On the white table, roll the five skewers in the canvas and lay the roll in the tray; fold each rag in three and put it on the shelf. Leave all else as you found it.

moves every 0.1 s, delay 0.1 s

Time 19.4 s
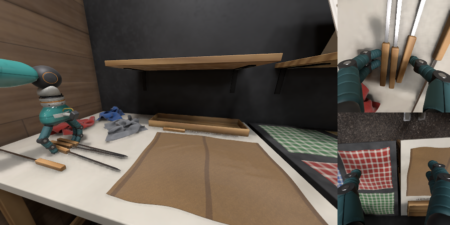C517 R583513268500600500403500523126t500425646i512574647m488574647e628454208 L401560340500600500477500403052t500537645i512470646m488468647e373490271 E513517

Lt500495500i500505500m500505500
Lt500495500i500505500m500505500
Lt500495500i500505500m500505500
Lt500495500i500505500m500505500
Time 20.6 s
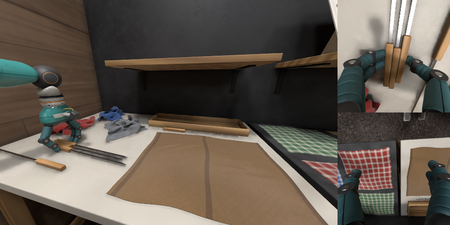C517 R583513268500600500403500523126t500425646i512574647m488574647e628454208 L401560340500600500477500403037t500530645i512477646m488476646e373490271 E513517

hold
L500498500
L500494500
L501489500m500511497
L502486500
L503486499
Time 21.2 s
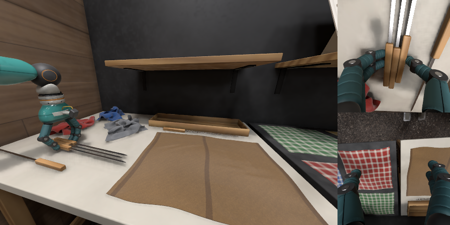C517 R583513268500600500403500523126t500425646i512574647m488574647e628454208 L401557340500600500477500403037t500530645i512477646m488476646e372489271 E513517

L505487498
L512490497
L520493495
L529496493
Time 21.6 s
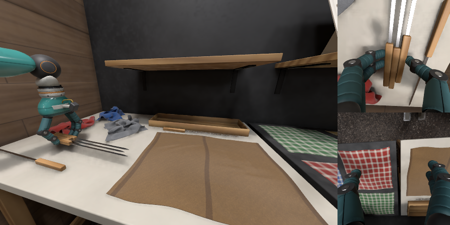C517 R583513268500600500403500523126t500425646i512574647m488574647e628454208 L406552338500600500477500403037t500530645i512477646m488476646e372487271 E513517

L534498492500499500500
L536500491
L537500491
L538500491e512505511
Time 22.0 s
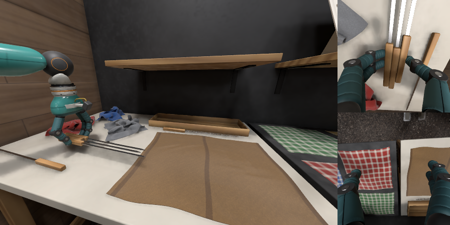C517 R583513268500600500403500523126t500425646i512574647m488574647e628454208 L422551335500600500478500403037t500530645i512477646m488476646e376490275 E513517

L538500491499499499500
L538500491
L537500491
L537500491
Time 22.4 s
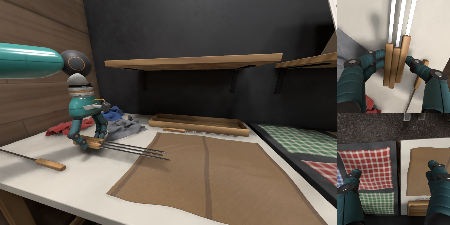C517 R583513268500600500403500523126t500425646i512574647m488574647e628454208 L438551331500600500478500402037t500530645i512477646m488476646e383493280 E513517

L538500490500499500500
L537500491
L537500491
L538500491
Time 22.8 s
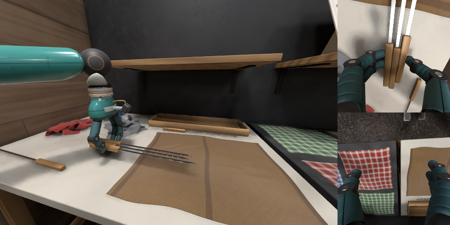C517 R583513268500600500403500523126t500425646i512574647m488574647e628454208 L455551327500600500479500402037t500530645i512477646m488476646e392498286 E513517

L537499491
L538499491500499500500
L537500490
L538500490
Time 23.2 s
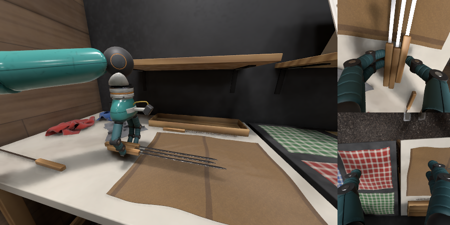C517 R583513268500600500403500523126t500425646i512574647m488574647e628454208 L471551322500600500480500402037t500530645i512477646m488476646e404501291 E513517

L537500491
L536500491e528502509
L534501492500499499500e527501507
L529503493
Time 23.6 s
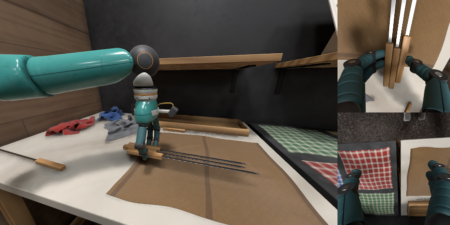C517 R583513268500600500403500523126t500425646i512574647m488574647e628454208 L487551319500600500481500402037t500530645i512477646m488476646e417502295 E513517

L523504494
L514508496
L507509499
L502508500
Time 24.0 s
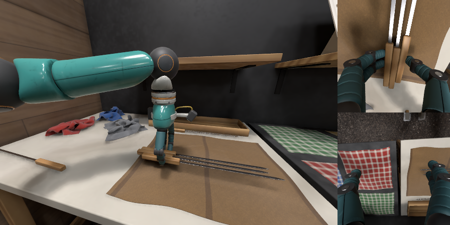C517 R583513268500600500403500523126t500425646i512574647m488574647e628454208 L494554317500600500481500402037t500530645i512477646m488476646e423504295 E513517

L500506500
hold
hold
L500500500
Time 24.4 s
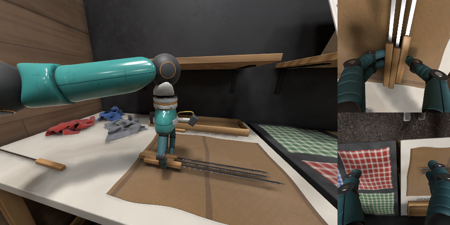C517 R583513268500600500403500523126t500425646i512574647m488574647e628454208 L495556317500600500481500402037t500530645i512477646m488476646e423505295 E513517

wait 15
L501501499
hold
L503503498
L504504497500499500500
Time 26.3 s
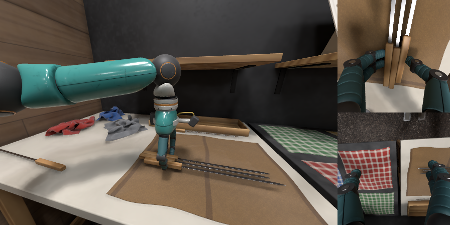C517 R583513268500600500403500523126t500425646i512574647m488574647e628454208 L495557316500600500481500402037t500530645i512477646m488476646e424506295 E513517

L504504497
L504504497
L502504498
L501503500
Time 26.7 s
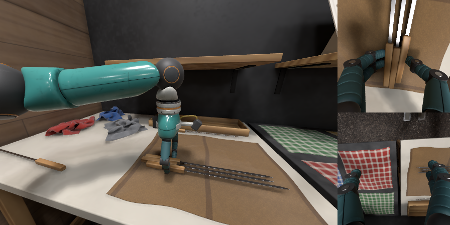C517 R583513268500600500403500523126t500425646i512574647m488574647e628454208 L497559315500600500482500402037t500530645i512477646m488476646e425507294 E513517

L500502501
L500501500
hold
Li500512497
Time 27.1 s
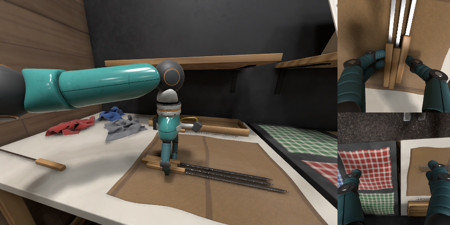C517 R583513268500600500403500523126t500425646i512574647m488574647e628454208 L497560315500600500482500402037t500530645i512477646m488476646e425507294 E513517

Lm500512497
hold
Lm500511497
Lt500489498i500506498m500506498
Lt500498500i500496500m500497500
Lt500504500i500489500m500491500
Lt500506500i500489500m500491500
Lt500506500i500491500m500492500
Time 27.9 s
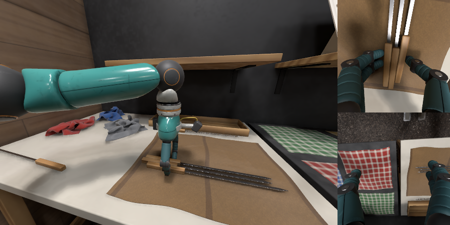C517 R583513268500600500403500523126t500425646i512574647m488574647e628454208 L497559315500600500482500402047t500533645i512469647m488469646e425507294 E513517

Lt500503500i500496500m500496500
Li500499500m500499500
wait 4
L500497500
L500492500
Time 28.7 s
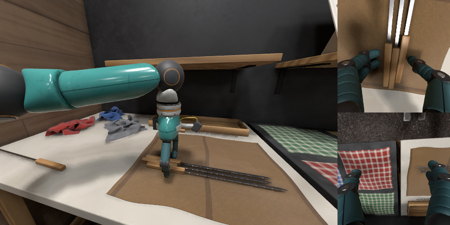C517 R583513268500600500403500523126t500425646i512574647m488574647e628454208 L497559315500600500482500402054t500536645i512465647m488465646e425507294 E513517

L499486500
L498482500
L492483500
L485486500
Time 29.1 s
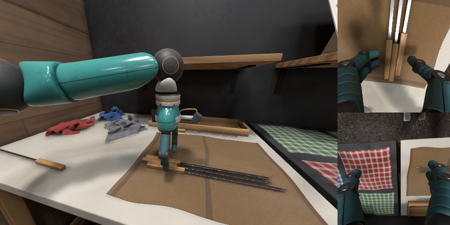C517 R583513268500600500403500523126t500425646i512574647m488574647e628454208 L494551315500600500482500402054t500536645i512465647m488465646e423504295 E513517

L474491501
L464495501500501500500
L457498501500502500500
L454500501
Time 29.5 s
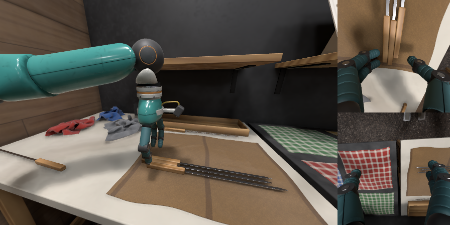C517 R583513268500600500403500523126t500425646i512574647m488574647e628454208 L478549316501600500480500402054t500536645i512465647m488465646e410502293 E513517

L453500502500501501500
L453500502500501501500e459488484
L453500501499502500500
L452500501
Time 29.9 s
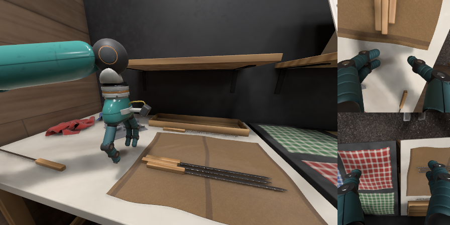C517 R583513268500600500403500523126t500425646i512574647m488574647e628454208 L457549316500600500478500402054t500536645i512465647m488465646e391498285 E513517

L453500501500501500500
L453500502500501501500
L453500502500502501500
L453500502
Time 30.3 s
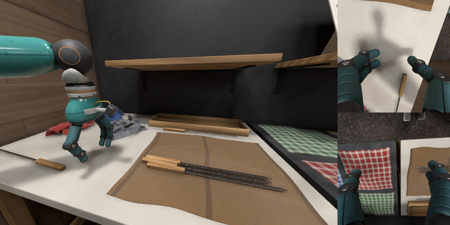C517 R583513268500600500403500523126t500425646i512574647m488574647e628454208 L439549317500600500476500403054t500536645i512465647m488465646e377492275 E513517

L453500501500501500500
L453500501500501500500
L455500502500501500500
L457501502500501500500
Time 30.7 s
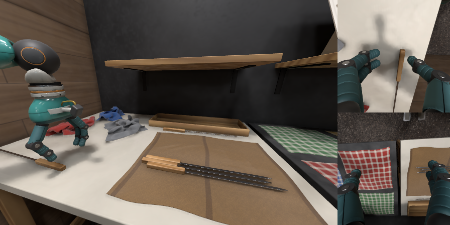C517 R583513268500600500403500523126t500425646i512574647m488574647e628454208 L416550318501600500475500403054t500536645i512465647m488465646e366483264 E513517

L463503501500501500500
L472506501500501501500
L483510501
L491513500
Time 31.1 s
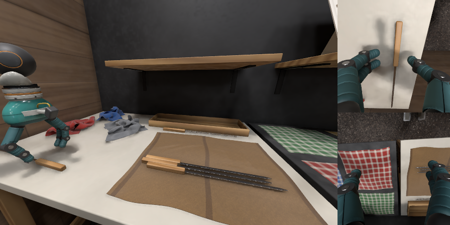C517 R583513268500600500403500523126t500425646i512574647m488574647e628454208 L405553318500600500474500404054t500536645i512465647m488465646e363479258 E513517

L497511500
L500507500
L500504500
hold
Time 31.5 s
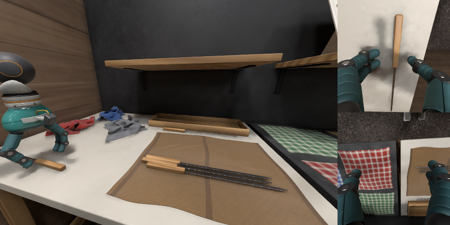C517 R583513268500600500403500523126t500425646i512574647m488574647e628454208 L404556318500600500474500404054t500536645i512465647m488465646e363480258 E513517

L500500500
hold
Lt500496500i500504500m500504500
L500501500t500495500i500505500m500505500
L500503500i500505500m500505500
L500505500t500495500i500505500m500505500
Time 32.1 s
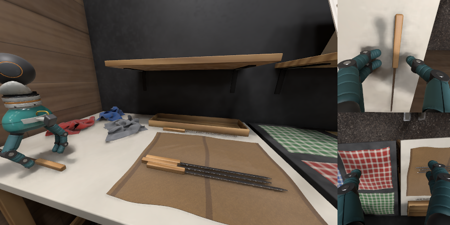C517 R583513268500600500403500523126t500425646i512574647m488574647e628454208 L405557318500600500474500404045t500532645i512470647m488470646e363481258 E513517

L500506500t500499500i500501500m500501500
L500507500t500496499i500504499m500503499
L500507499t500498500i500502500m500502500
L500506499t500495499i500504499m500504499
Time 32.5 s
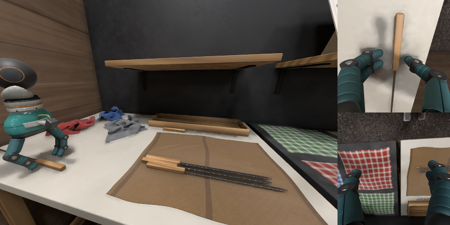C517 R583513268500600500403500523126t500425646i512574647m488574647e628454208 L404559318500600500474500404039t500528645i512473646m488472646e363482258 E513517

L500504500t500490498i500507499m500508499
Lt500499500i500501500m500501500
Lt500503501i500498501m500498501
hold
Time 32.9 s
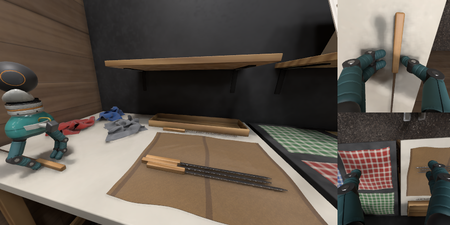C517 R583513268500600500403500523126t500425646i512574647m488574647e628454208 L404560318500600500474500404032t500525644i512476646m488476646e363483258 E513517

Li500496501
Lt500497501i500503501m500504501
Li500504500m500505500
Lt500496500i500505500
Lt500495500i500506500m500506500
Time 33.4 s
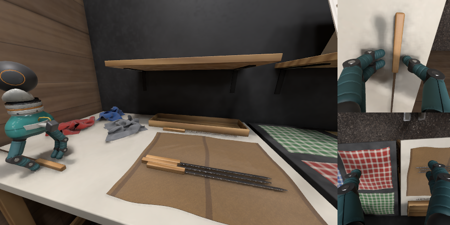C517 R583513268500600500403500523126t500425646i512574647m488574647e628454208 L404560318500600500474500404030t500525646i512478647m488478647e363483258 E513517

Lt500494500i500505500m500505500
Li500505500m500505500
Lt500495500i500505500m500506500
Lt500494500i500505500m500505500
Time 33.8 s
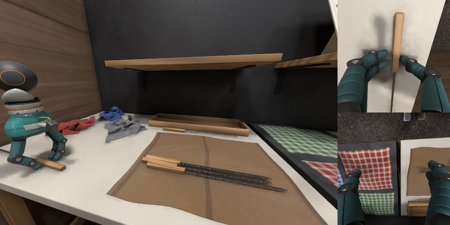C517 R583513268500600500403500523126t500425646i512574647m488574647e628454208 L404560318500600500474500404020t500520646i512483647m488483647e363483259 E513517

Lt500494500i500505500m500505500
Lt500494500i500505500m500506500
Lt500496500i500505500m500506500
Lt500497499i500501499m500502499
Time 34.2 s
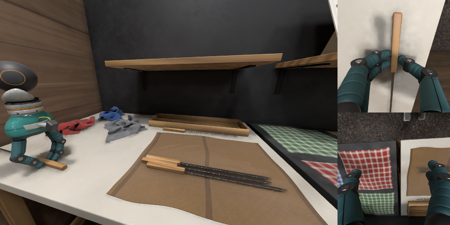C517 R583513268500600500403500523126t500425646i512574647m488574647e628454208 L404560318500600500474500404012t500516646i512487647m488488647e363483259 E513517

Lt500492496i500505497m500505497
Lt500486494i500509496m500509496
Lt500483492i500512495m500512495
Lt500484493
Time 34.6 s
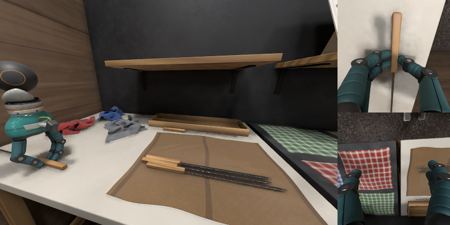C517 R583513268500600500403500523126t500425646i512574647m488574647e628454208 L404560318500600500474500404010t500515645i512488646m488488647e363483259 E513517

L500501500
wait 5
L500498500
L500494500
L501488501
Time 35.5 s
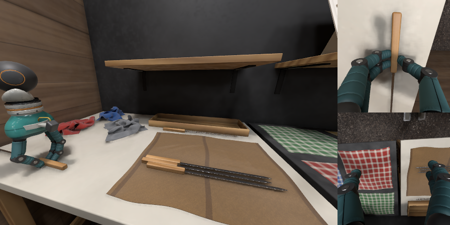C517 R583513268500600500403500523126t500425646i512574647m488574647e628454208 L404559318500600500474500404009t500514645i512488646m488488647e363482258 E513517

L501484501
L502483500
L503483500
L509485500
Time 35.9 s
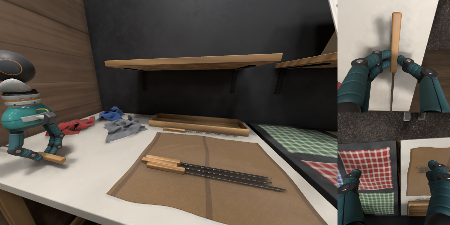C517 R583513268500600500403500523126t500425646i512574647m488574647e628454208 L405552318500600500474500404009t500514645i512488646m488488647e362478258 E513517

L517489499
L528494497
L537497496
L542499495e513514519
